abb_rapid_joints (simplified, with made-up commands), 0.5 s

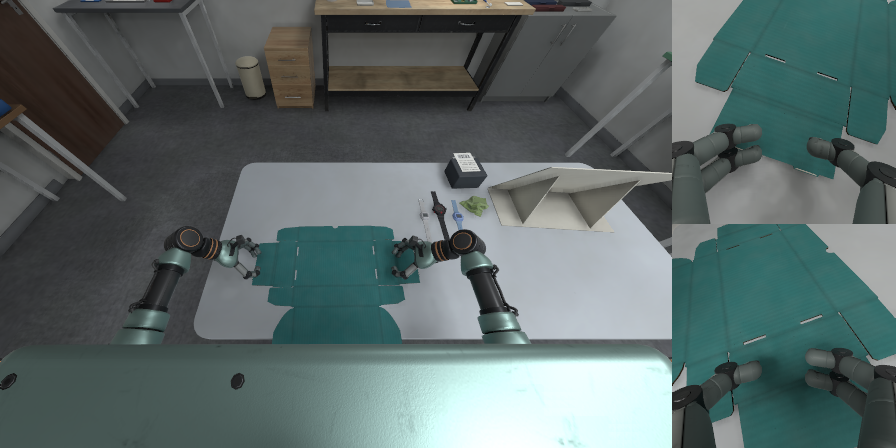R joints -4 20 93 63 -82 15, 424 -194 34, 11 68 -73, 96 -27 -10, 40, tips 0 -30 131, 12 28 130, -12 28 130. L joints -3 28 91 65 -82 15, 425 260 32, 11 -59 -80, -96 -28 8, 42, tips 0 30 130, 12 -28 131, -12 -28 131. Torso joints 743. Base. Head 0 57. Camera 122 0 741, 54 0 -84, 0 -100 0
T_ROB_R: MoveAbsJ [-3.7,20.1,92.6,63.1,-81.9,14.9], v10, fine, tool0;
T_ROB_R: g_MoveTo 40.4;
T_ROB_R: Set_thumb [0.0,-29.9,130.6];
T_ROB_R: Set_index [11.5,27.7,130.3];
T_ROB_R: Set_middle [-11.5,27.6,130.4];
T_ROB_L: MoveAbsJ [-3.3,28.0,91.3,64.8,-81.8,15.0], v10, fine, tool0;
T_ROB_L: g_MoveTo 41.6;
T_ROB_L: Set_thumb [0.0,30.3,129.7];
T_ROB_L: Set_index [11.5,-28.4,131.0];
T_ROB_L: Set_middle [-11.5,-28.4,130.7];
Set_torso [742.8];
Set_base [0.0,0.0,0.0];
Set_head [-0.1,57.3];

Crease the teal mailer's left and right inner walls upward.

T_ROB_R: MoveAbsJ [-6.0,20.4,98.7,54.1,-80.4,35.8], v80, fine, tool0;
T_ROB_R: g_MoveTo 41.5;
T_ROB_R: Set_thumb [0.0,-29.9,129.4];
T_ROB_R: Set_index [11.5,28.3,130.4];
T_ROB_R: Set_middle [-11.5,28.5,130.7];
T_ROB_L: MoveAbsJ [-5.7,26.7,98.0,55.3,-81.0,36.6], v80, fine, tool0;
T_ROB_L: g_MoveTo 41.8;
T_ROB_L: Set_thumb [0.0,30.4,129.7];
T_ROB_L: Set_index [11.5,-28.6,131.1];
T_ROB_L: Set_middle [-11.5,-28.7,130.8];
Set_base [-0.2,0.1,0.0];
